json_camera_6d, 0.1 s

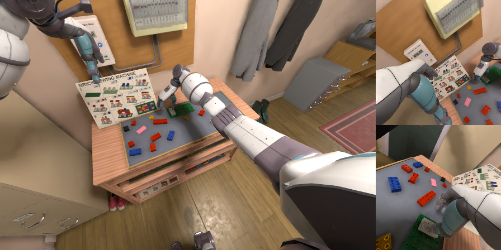R -137 -122 934, 0 63 78, -92 31 -25, 39, tips 21 28 153, 34 87 155, 9 88 154. L -324 -204 477, 0 62 78, 33 74 -59, 119, tips 22 14 152, 30 -130 154, 6 -130 154. Camera 1497, 0 -62 -78
{"right": {"position": [-0.137, -0.122, 0.934], "rotation": [0.398, 0.716, -0.573, -0.917, 0.308, -0.252], "gripper": 0.039, "thumb": [0.021, 0.028, 0.153], "index": [0.034, 0.087, 0.155], "middle": [0.009, 0.088, 0.154]}, "left": {"position": [-0.324, -0.204, 0.477], "rotation": [0.943, -0.261, 0.206, 0.332, 0.737, -0.589], "gripper": 0.119, "thumb": [0.022, 0.014, 0.152], "index": [0.030, -0.130, 0.154], "middle": [0.006, -0.130, 0.154]}}

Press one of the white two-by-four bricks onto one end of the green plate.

{"right": {"position": [-0.146, -0.114, 0.940], "rotation": [0.398, 0.718, -0.570, -0.917, 0.314, -0.246], "gripper": 0.039, "thumb": [0.021, 0.028, 0.153], "index": [0.034, 0.088, 0.155], "middle": [0.008, 0.088, 0.154]}, "left": {"position": [-0.324, -0.203, 0.478], "rotation": [0.943, -0.261, 0.205, 0.332, 0.736, -0.590], "gripper": 0.119, "thumb": [0.022, 0.014, 0.152], "index": [0.030, -0.130, 0.154], "middle": [0.006, -0.130, 0.154]}}
